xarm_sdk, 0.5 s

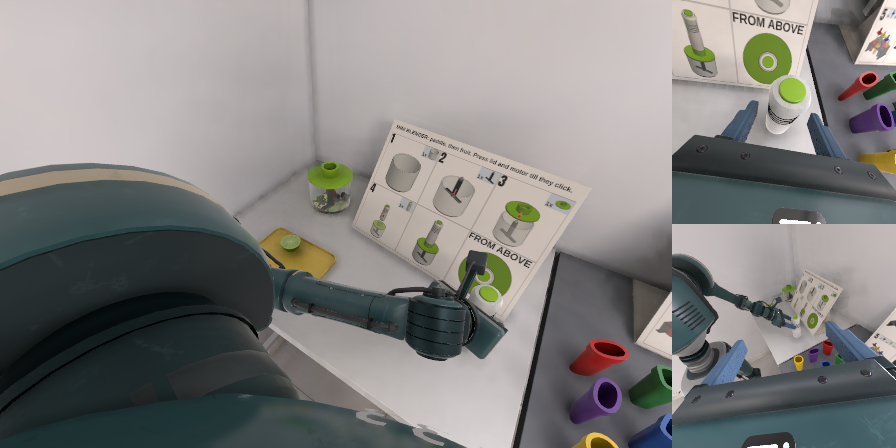R 357 -289 429, 18 94 -30, 98 -17 6, 110. L 450 110 120, 76 -4 -65, -5 -100 0, 70. Base. Head 48 43. Camera 85 61 583, 49 54 -68, 74 -67 0
right.set_servo_cartesian([356.6, -288.9, 428.6, 168.7, -72.5, 91.3])
right.set_gripper_position(850)
left.set_servo_cartesian([450.2, 109.8, 120.4, 179.9, -49.4, -3.1])
left.set_gripper_position(538)
base.move(0.0, 0.0, 0.0)
head.move(47.7, 42.7)

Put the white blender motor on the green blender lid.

right.set_servo_cartesian([356.5, -288.9, 428.7, 168.6, -72.5, 91.3])
left.set_servo_cartesian([478.3, 108.4, 95.9, 179.8, -49.4, -3.1])
base.move(-0.1, -0.1, 0.0)
